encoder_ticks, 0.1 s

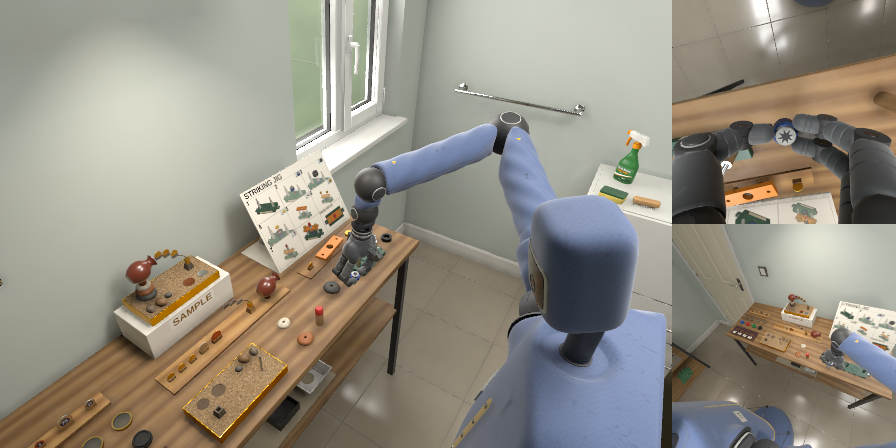R joints 122 59 -121 125 -76 6 80, 635 -368 67, 10 -1 -100, 29 96 2, 19, tips 0 -22 158, 15 19 160, -15 20 160. Torso joints 565. Base. Camera 120 515 995, 45 -68 -58, -83 -55 0
3437,2721,669,3470,1179,2115,2954,19,0,-22,158,15,19,160,-15,20,160,565,0,0,2048

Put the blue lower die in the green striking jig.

3480,2772,668,3464,1135,2108,3063,5,0,-13,154,15,9,155,-15,11,156,566,0,0,2049
